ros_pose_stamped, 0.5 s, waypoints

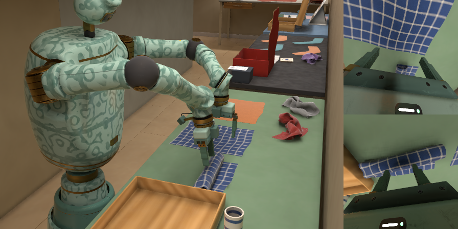R 518 -5 878, 17 0 -99, 0 100 0, 61. L 500 202 882, 0 0 -100, 100 -3 0, 110. Base. Camera 807 -1144 1512, -32 87 -38, 94 35 0
right_pose: {position: {x: 0.5184, y: -0.0045, z: 0.8781}, orientation: {x: -0.002, y: 0.996, z: 0.002, w: 0.085}}
right_gripper: {position: 0.0609}
left_pose: {position: {x: 0.4998, y: 0.2020, z: 0.8818}, orientation: {x: -0.718, y: -0.696, z: 0.000, w: 0.002}}
left_gripper: {position: 0.1098}
base: {forward: 0.0000, left: 0.0000, turn_left: 0.000}

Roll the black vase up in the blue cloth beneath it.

right_pose: {position: {x: 0.4987, y: -0.0054, z: 0.8535}, orientation: {x: -0.002, y: 1.000, z: 0.002, w: 0.000}}
left_pose: {position: {x: 0.4997, y: 0.2020, z: 0.8818}, orientation: {x: -0.718, y: -0.696, z: 0.000, w: 0.002}}
base: {forward: -0.0001, left: 0.0000, turn_left: 0.000}
